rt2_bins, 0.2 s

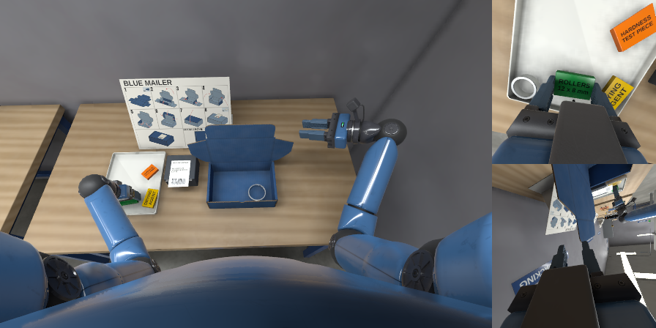R 525 -199 308, 35 87 -34, -93 37 0, 32. L 425 448 25, 20 3 -98, 15 -99 0, 69. Base. Head -2 61. Camera 96 -2 876, 48 -2 -88, -3 -100 0

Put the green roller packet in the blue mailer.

0 128 128 128 128 128 128 170 128 113 160 128 128 127 98 128 128 128 128 128
